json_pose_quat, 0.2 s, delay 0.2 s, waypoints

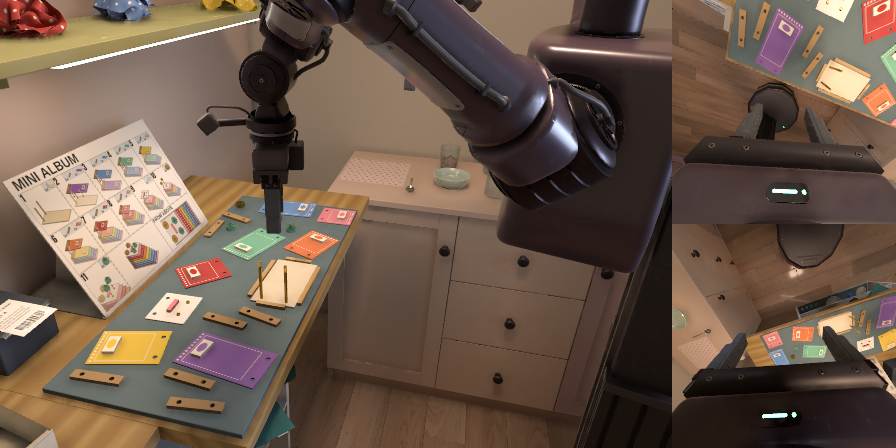R 377 -233 411, 0 0 -100, 0 100 0, 110. L 439 191 271, 0 0 -100, 52 -85 0, 60. Base. Camera 25 762 615, 42 -78 -46, -88 -48 2
{"right": {"position": [0.377, -0.233, 0.411], "rotation": [0.001, 0.000, -1.000, 0.000], "gripper": 0.110}, "left": {"position": [0.439, 0.191, 0.271], "rotation": [0.001, 0.963, 0.271, -0.001], "gripper": 0.060}, "base": [0.000, 0.000, 0.000]}

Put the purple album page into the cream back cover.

{"right": {"position": [0.378, -0.234, 0.410]}, "left": {"position": [0.437, 0.198, 0.259], "rotation": [0.001, 0.996, 0.087, -0.002]}}
